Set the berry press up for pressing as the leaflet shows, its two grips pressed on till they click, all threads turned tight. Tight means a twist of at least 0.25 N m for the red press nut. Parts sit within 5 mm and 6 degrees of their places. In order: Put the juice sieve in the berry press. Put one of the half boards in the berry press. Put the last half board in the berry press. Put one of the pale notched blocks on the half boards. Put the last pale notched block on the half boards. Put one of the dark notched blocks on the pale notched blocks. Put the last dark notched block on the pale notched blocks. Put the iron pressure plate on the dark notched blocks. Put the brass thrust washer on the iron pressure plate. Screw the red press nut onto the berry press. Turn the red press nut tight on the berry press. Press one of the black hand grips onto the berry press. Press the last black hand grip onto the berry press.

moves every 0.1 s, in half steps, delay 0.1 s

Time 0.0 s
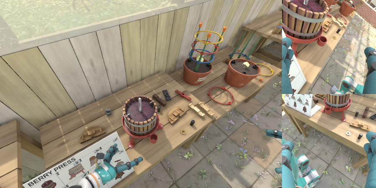C548 R627632295422555530536500593126t500425646i512574647m488574647e712659299 L482651298561539569579458455126t500575645i512426647m488426647e454664193

hold
R500496500 L500496500
R501488498e501488496 L501486498e498502506
R501476498e503476492 L501474498e497496509
R501466498e504466489 L499464497e496488511
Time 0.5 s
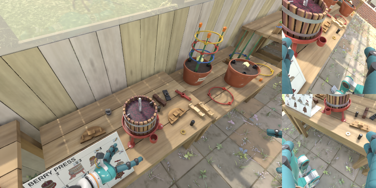C548 R627629294422555530536500593126t500425646i512574647m488574647e713657298 L482648298561539569579458454126t500575645i512426647m488426647e454664194

R501458498502500501500e504460489 L501460498e498482512
R501460498e503462491 L500462500502500501500e499476508
R500464500e503464491 L500464500e498472506
R500466500e503466492 L500464500e499472504
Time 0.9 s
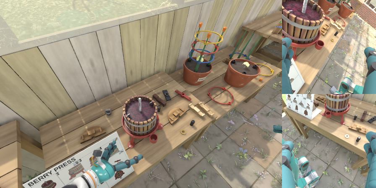C548 R627621294422554531536499593126t500425646i512574647m488574647e714648296 L482640298561539569579459454126t500575645i512426647m488426647e453659196

R500466500e503466492 L500464500e501472504
R500466500e503466492 L500464500e501472504
R500464500e502466494 L500464500e499470504
R500466500e502468494 L498468499e499472502
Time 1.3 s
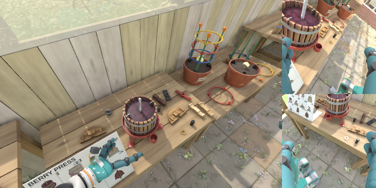C548 R627613294422554531536499593126t500425646i512574647m488574647e714641294 L482632298561539569579459454126t500575645i512426647m488426647e453652197

R500470500e502470494 L498470499e499474502
R500472500e504472495 L500470500e500474500
R500462500e503462492 L500462500e501466503
R500464500e502464494 L500464500e500468500
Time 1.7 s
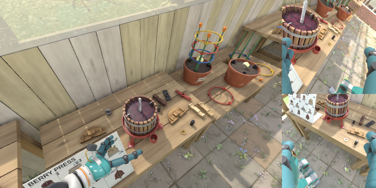C548 R627606294422554531536499593126t500425646i512574647m488574647e715634293 L482625298561539569579459454126t500575645i512426647m488426647e453646197

R501464498e503464492 L500464500e500468500
R500466500e503466492 L500466500e503470499
R500468500e503466492 L500466500e502470501
R500464500e504464493 L500462500e502466501
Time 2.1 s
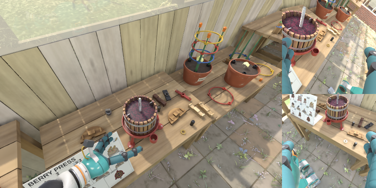C548 R627598294422554531536499593126t500425646i512574647m488574647e715626291 L482617298561539569579459454126t500575645i512426647m488426647e453639198

R501456498e506456489 L500456500e503458499
R500456500e506454487 L500456500500498500500e503456499
R500454500e506454487 L498454499e503456499
R499460502e506458487 L498460499e503458499
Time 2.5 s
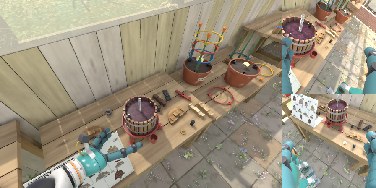C548 R627588294422554531536499593126t500425646i512574647m488574647e717616289 L482607298560539570579459454126t500575645i512426647m488426647e454630198

R499470504e506466487 L499472502e503464497
R499482504e506480489 L499486502e503480503
R498494506498500499500 L499498504498500499500e501500509
L499504504e499504508
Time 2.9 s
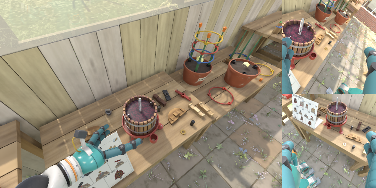C548 R627584294422555530536499593126t500425646i512574647m488574647e718611286 L482603298561539569579459454126t500575645i512426647m488426647e454625198

hold
hold
hold
hold
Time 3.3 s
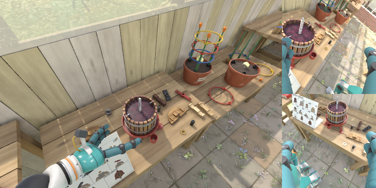C548 R627584295422555530536500593126t500425646i512574647m488574647e718611287 L482604298561539569579458455126t500575645i512426647m488426647e454626199

B505501504
B516502511
R499500504 B530503520
B542505528
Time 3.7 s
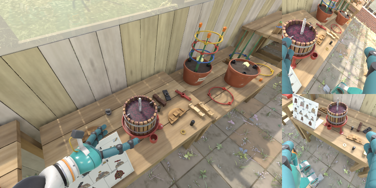C548 R622584300421555528533499594126t500425646i512574647m488574647e713611296 L477603299558539571580459457126t500575645i512426647m488426647e452626200

B552507534
B558508539
B562509542
B562509542
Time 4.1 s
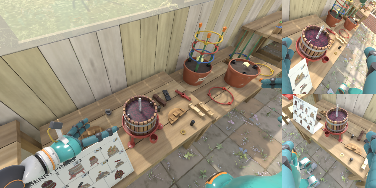C548 R600584325418555519522500598126t500425646i512574647m488574647e691611330 L456604308550539577585458466126t500575645i512426647m488426647e443626205

B560509540
B554508536
B545506531
B534504524
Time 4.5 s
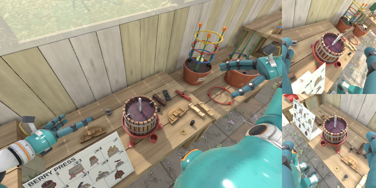C548 R576585347417555509511500599126t500425646i512574647m488574647e667611361 L435604314541539582588458476126t500575645i512426647m488426647e434626210

B522503515
B509501506
hold
hold
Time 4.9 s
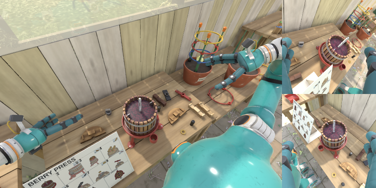C548 R570584351417555507508500600126t500425646i512574647m488574647e660611369 L430604315539539583588458478126t500575645i512426647m488426647e432626211

hold
hold
hold
hold
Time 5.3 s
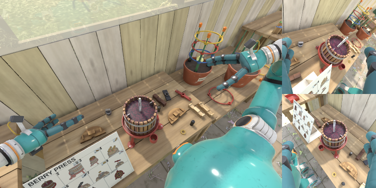C548 R571584351417555507508500600126t500425646i512574647m488574647e660611368 L430604314539539583588458478126t500575645i512426647m488426647e432626211

hold
hold
hold
hold
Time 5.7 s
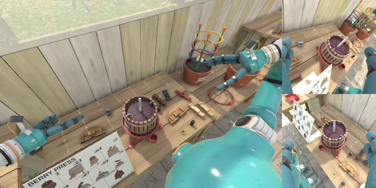C548 R571584351417555507508500600126t500425646i512574647m488574647e660611369 L430604314539539583588458478126t500575645i512426647m488426647e432626211

L499502502
L495506507500500497500
L492512511499498494500
L489516516499496494500e496512512
L485522521499496492500e495518518
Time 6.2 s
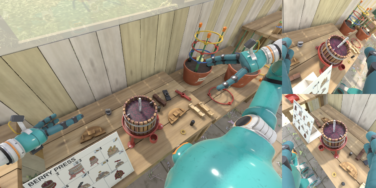C548 R571584351417555507508500600126t500425646i512574647m488574647e660611369 L429606316539539583587456479126t500575645i512426647m488426647e432627212

L483526527499498492500e493514520
L482532533497496491500e493516524
L483536539496496488500e492520529
L485542546496496488500e492518533
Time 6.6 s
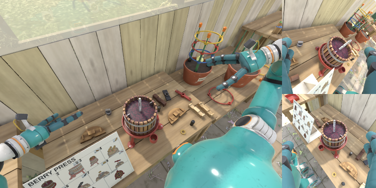C548 R571584351417555507508500600126t500425646i512574647m488574647e660611369 L426612323540537584585450482126t500575645i512426647m488426647e430630218

L486550551494496488500e491520540
L490552556492498490500e492518543
L495558563491498489500e492516546
L501564569491498489500e492516553
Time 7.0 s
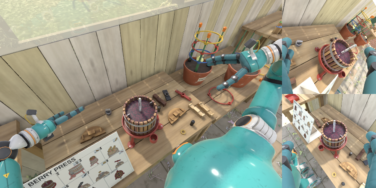C548 R571584351417555507509499600126t500425646i512574647m488574647e660611369 L424623334542538582580442486126t500575645i512426647m488426647e428634227

L508564572489498492500e494512554
L515568576487500494500e495508560
L521570578486500495500e495504563
L528570578484502499500e497500567
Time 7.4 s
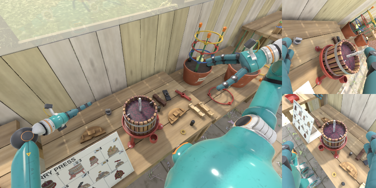C548 R571584351417555507509499600126t500425646i512574647m488574647e660611369 L426637350545543579576436491126t500575645i512426647m488426647e427636240

L533572579483502503500e500496570
L537568577484504506500e502490570
L540568572482504509500e504486571
L538564568482504512500e507482571
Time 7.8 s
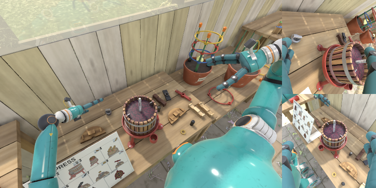C548 R571584351417555507509499600126t500425646i512574647m488574647e660611369 L434653367546553571578437497126t500575645i512426647m488426647e428635256

L536560564484504516500e511478568
L532556556483504520500e514472568
L528552551484502523500e515468566
L521546546486502524500e515466562
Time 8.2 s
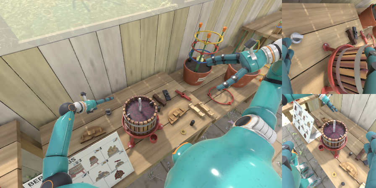C548 R571584351417555507509499600126t500425646i512574647m488574647e660611369 L441666380540567562585448502126t500575645i512426647m488426647e430629271

L513540541486504527500e518462559
L504530537488504528500e521460554
L497522532491502530500e522460549
L492516529491502530500e522460545
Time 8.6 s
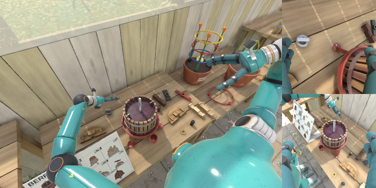C548 R571584351417555507508499600126t500425646i512574647m488574647e660611369 L443674388527579554594466504126t500575645i512426647m488426647e435621283

L486508527492502529500e523462540
L481502523495500528500e521462537
L478494521497500529500e521462529
L476492517496500527500e521468527
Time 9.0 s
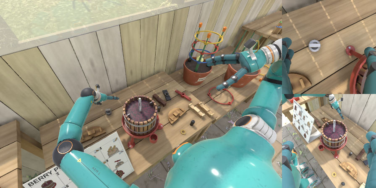C548 R571584351417555507508499600126t500425646i512574647m488574647e660611369 L439676394509586551599487504126t500575645i512426647m488426647e440613291

L477486516497502522500e518470523
L478486514498500520500e516474519
L482486512500500517500e512478514
L484486509500500514500e510482510
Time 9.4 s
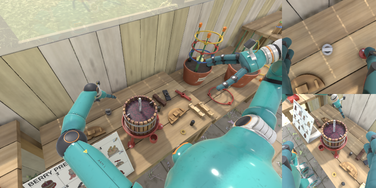C548 R571584351417555507508500600126t500425646i512574647m488574647e660611369 L434673397495587549600504503126t500575645i512426647m488426647e443608295

L489492505499500509500e509488509
L493494503499500504500
L496496502500500503500
hold
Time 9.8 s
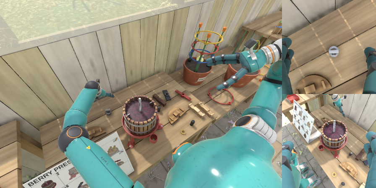C548 R571584351417555507508499600126t500425646i512574647m488574647e660611369 L432671398490587549599510503126t500575645i512426647m488426647e444606296

hold
L500518500t500498500i500502500m500502500
L500540500t500490500i500510500m500510500
L501562498t500488500i500512500m500512500
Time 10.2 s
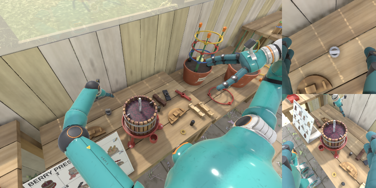C548 R571584351417555507508499600126t500425646i512574647m488574647e660611369 L432673398489587549599511503126t500574646i512428647m488428647e444608296

L500572500t500489500i500511500m500511500
L500578500t500492500i500511500m500511500
L500572500t500494500i500511500m500511500
L500558500t500495500i500511500m500511500
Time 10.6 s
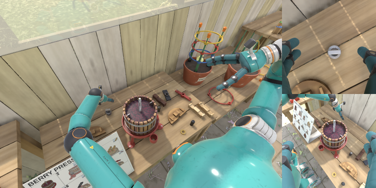C548 R571584351417555507508500600126t500425646i512574647m488574647e660611369 L432689398489587549599511503100t500560646i512443647m488443647e445617298

L500540500t500494500i500511500m500511500
L500520500t500493500i500511500m500511500
Lt500492500i500511500m500511500
Lt500492500i500504500m500504500
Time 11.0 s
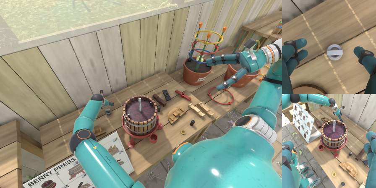C548 R571584351417555507508499600126t500425646i512574647m488574647e660611369 L432696398489587549599511503079t500553646i512456647m488456647e446620299

Lt500491500i500504500m500504500
Lt500491500
Lt500502500
Lt500492499i500510499m500510499
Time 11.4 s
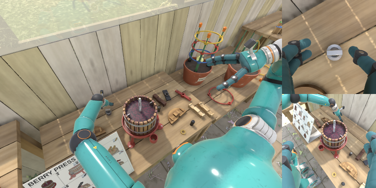C548 R571584351417555507508499600126t500425646i512574647m488574647e660611369 L432696398489587549599511503065t500543646i512461647m488461647e446620299

Lt500499500i500501500m500501500
L506498495500504500500t500496500
L516498484500510500500t500499500
L518498481500514500500
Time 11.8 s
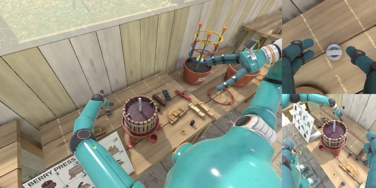C548 R571584351417555507508500600126t500425646i512574647m488574647e660611369 L433696397490587549599511501060t500540646i512463647m488463647e445619297

L515498481500512500500
L514498488500508500500
L506498495500504500500
hold
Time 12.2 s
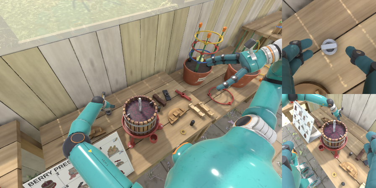C548 R571584351417555507508500600126t500425646i512574647m488574647e660611369 L436695394494586550599511493060t500539646i512462647m488462647e442618295

hold
L497518505
L497534508
L499542512
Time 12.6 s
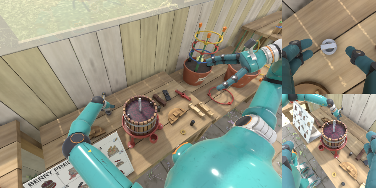C548 R571584351417555507508499600126t500425646i512574647m488574647e660611369 L436698394494587550599511493060t500539646i512462647m488462647e443621296

L498538510500498500500
L499534509
L497532508t500497500i500503500m500503500
L499530509t500493499i500505499m500505499
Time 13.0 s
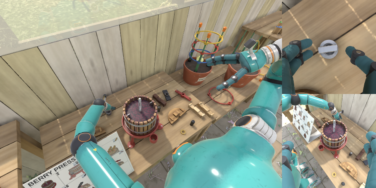C548 R571584351417555507508500600126t500425646i512574647m488574647e660611369 L436706396494587549599511494060t500539646i512462647m488462647e447627299

L500528507t500497500i500502500m500502500
L499516504t500491499i500507499m500507499
Lt500501500i500499500m500499500
Li500499500m500499500
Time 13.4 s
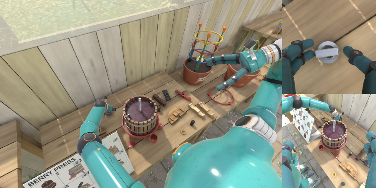C548 R571584351417555507508500600126t500425646i512574647m488574647e660611369 L435710398494587550599510494047t500532645i512467646m488467646e449630300

Lt500497500i500504500m500504500
Lt500488500i500512500m500512500
hold
Lt500489500i500512500m500512500
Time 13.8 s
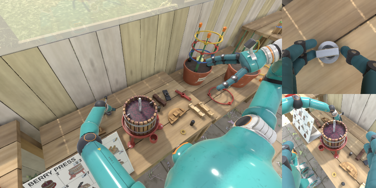C548 R571584351417555507508500600126t500425646i512574647m488574647e660611369 L435710398494587550599511494035t500526646i512475646m488473647e449630300

Lt500496499i500501500m500503499
Lt500487495i500506497m500512496
Lt500478490i500512495m500520493
Lt500477489i500514494m500523492
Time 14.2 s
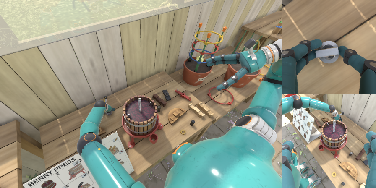C548 R571584351417555507508500600126t500425646i512574647m488574647e660611369 L435710398494587550599511494028t500523644i512483644m488471647e449630300

L500498500t500476490i500512496m500527491
L500484500t500479492m500529490
L500468500i500503499m500532489
L500458500i500501500
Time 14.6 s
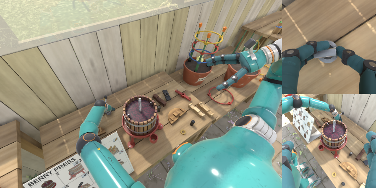C548 R571584351417555507508500600126t500425646i512574647m488574647e660611369 L435707397494587550599511494021t500520644i512493641m488469647e448628299

L502460501
L500474500
hold
hold
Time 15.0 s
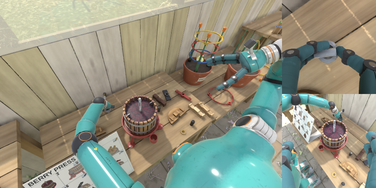C548 R571584351417555507508500600126t500425646i512574647m488574647e660611369 L435702397494587550599511494021t500520644i512493641m488469647e446624299

hold
B499502500
B495509499
B491517497
L498498496 B488524496
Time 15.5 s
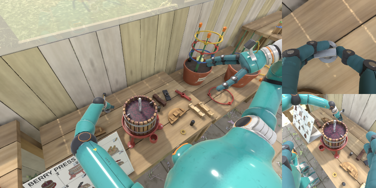C548 R570585348417555507509500600126t500425646i512574647m488574647e659611365 L434702395494587549599511493021t500520644i512493641m488469647e445624296

B486528496
B486527496
B488522496
B493514498
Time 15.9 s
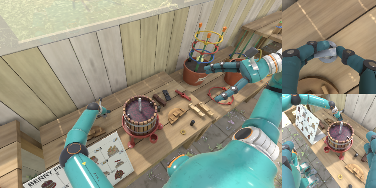C548 R564584336417555509510499599126t500425646i512574647m488574647e654611353 L429701385495587550599511492021t500520644i512493641m488469647e439624286

hold
hold
hold
hold
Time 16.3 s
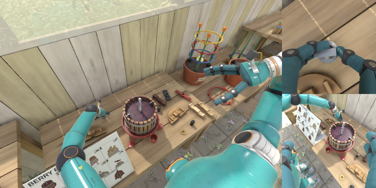C548 R564584336417555509510500599126t500425646i512574647m488574647e653611352 L429702385495587550599511492021t500520644i512493641m488469647e438624285

hold
Lm500533488
hold
hold
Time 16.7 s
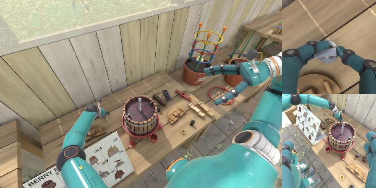C548 R564584335417555509510500599126t500425646i512574647m488574647e653611352 L429702384495587550599511492021t500520644i512493641m488470647e438624285

hold
L501496498
L504476491500498500500
L506450480500496500500
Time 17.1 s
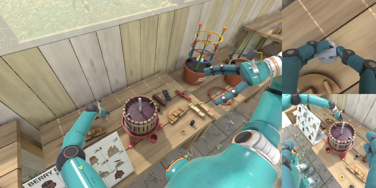C548 R564584336417555509510500599126t500425646i512574647m488574647e653611351 L429700383494587550599511493021t500520644i512493641m488470647e437623284

L508424470499494502500
L513410463499494502500
L515402460499494502500
L514400458497492501500t500481493m500533487
